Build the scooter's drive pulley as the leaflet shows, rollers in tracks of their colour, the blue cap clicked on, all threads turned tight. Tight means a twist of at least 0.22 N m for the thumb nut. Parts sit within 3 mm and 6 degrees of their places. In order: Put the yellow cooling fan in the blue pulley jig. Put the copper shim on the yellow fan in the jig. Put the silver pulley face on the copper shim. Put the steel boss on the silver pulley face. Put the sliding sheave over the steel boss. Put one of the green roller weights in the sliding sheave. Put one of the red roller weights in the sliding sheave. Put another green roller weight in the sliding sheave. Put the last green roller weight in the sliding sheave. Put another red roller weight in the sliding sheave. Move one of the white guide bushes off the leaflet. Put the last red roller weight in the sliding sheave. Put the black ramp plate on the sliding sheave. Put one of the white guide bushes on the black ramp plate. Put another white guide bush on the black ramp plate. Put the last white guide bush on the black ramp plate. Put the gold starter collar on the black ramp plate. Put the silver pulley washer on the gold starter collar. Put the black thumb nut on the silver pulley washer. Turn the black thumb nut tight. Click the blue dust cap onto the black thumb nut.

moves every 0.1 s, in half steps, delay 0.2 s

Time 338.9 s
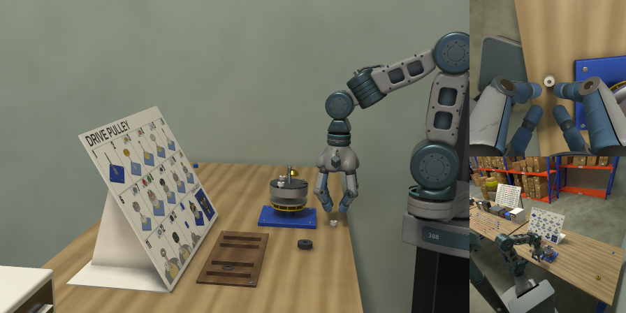C512 R566602595500600500448500585030t500475658i525500658m500524658r476500658e627504575

hold
R495502488
R488506477
R489514480
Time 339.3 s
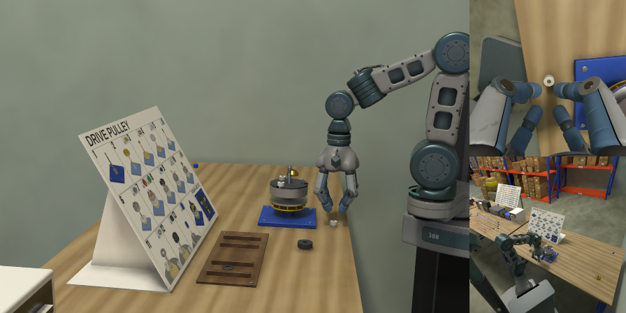C512 R566602595500600500448500585030t500475658i525500658m500524658r476500658e627504575

R497522491
R499528496
R499530496
R499526497
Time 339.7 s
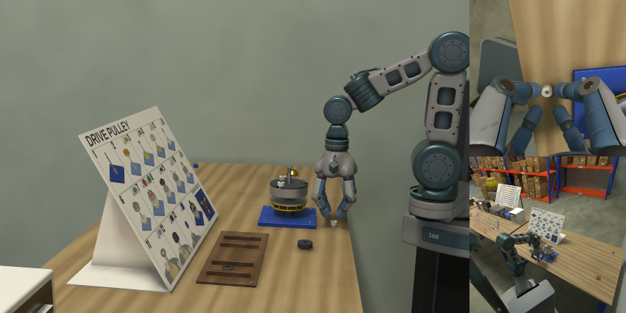C512 R565607592500600500448500585030t500475658i525500658m500524658r476500658e624504576

R500518500
R500510500500500500500
hold
hold
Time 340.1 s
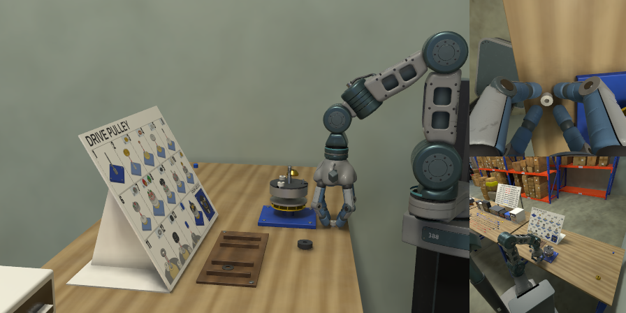C512 R564611592500600500448500585030t500475658i525500658m500524658r476500658e621504577

hold
Rt500505500i495500500m500494500r506500500
hold
Rt500506500i495500500m500493500r506500500
Rt500506500i495500500m500493500r506500500
Rt500506500i495500500m500493500r506500500
